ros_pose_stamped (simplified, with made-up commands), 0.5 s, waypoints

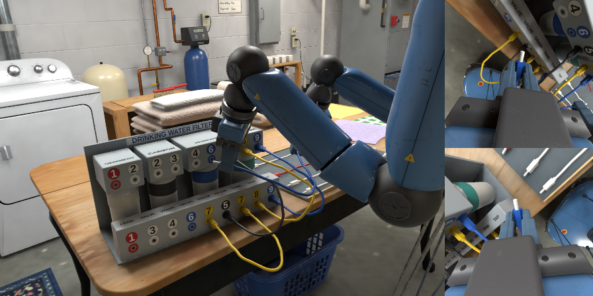R 429 -81 160, 34 -5 -94, -77 -58 -25, 14. L 465 181 204, 34 -14 -93, 30 -92 25, 14. Base. Camera 42 737 485, 58 -74 -33, -80 -60 -5
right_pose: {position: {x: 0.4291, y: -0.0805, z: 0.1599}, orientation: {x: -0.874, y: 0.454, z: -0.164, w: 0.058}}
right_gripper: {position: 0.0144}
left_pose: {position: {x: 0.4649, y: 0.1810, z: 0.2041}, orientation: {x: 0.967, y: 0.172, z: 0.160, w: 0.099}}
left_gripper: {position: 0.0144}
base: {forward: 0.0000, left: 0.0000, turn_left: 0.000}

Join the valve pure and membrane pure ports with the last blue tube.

right_pose: {position: {x: 0.4283, y: -0.0830, z: 0.1601}, orientation: {x: -0.874, y: 0.454, z: -0.163, w: 0.061}}
right_gripper: {position: 0.0003}
left_pose: {position: {x: 0.4640, y: 0.1782, z: 0.2051}, orientation: {x: 0.967, y: 0.172, z: 0.160, w: 0.097}}
left_gripper: {position: 0.0003}
base: {forward: 0.0015, left: 0.0072, turn_left: 0.006}
